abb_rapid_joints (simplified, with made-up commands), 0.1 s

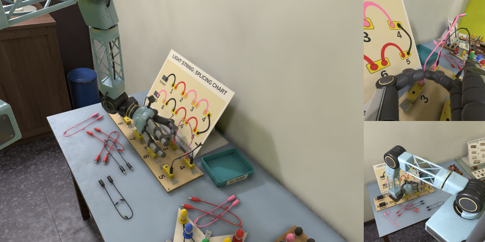R joints -9 82 -1 94 94 -77 76, 660 -184 82, 10 -97 -22, -98 -13 16, 0, tips 0 -10 159, 30 105 172, 0 7 162, -30 94 176. Torso joints 707. Base. Camera -15 -559 751, 70 36 -61, 52 -85 9
MoveAbsJ [-9.0,81.5,-0.6,93.9,94.3,-77.2,76.1], v10, fine, tool0;
g_MoveTo 0.0;
Set_thumb [0.0,-10.2,159.0];
Set_index [30.3,105.3,172.0];
Set_middle [0.0,7.1,161.6];
Set_ring [-30.3,93.9,176.3];
Set_torso [706.8];
Set_base [0.0,0.0,0.0];

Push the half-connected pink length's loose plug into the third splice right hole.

MoveAbsJ [-9.0,82.0,-0.5,93.5,94.4,-77.1,76.0], v40, fine, tool0;
Set_thumb [0.0,7.5,145.2];
Set_index [30.3,108.2,170.1];
Set_middle [0.0,-22.6,138.7];
Set_ring [-30.3,94.0,176.2];
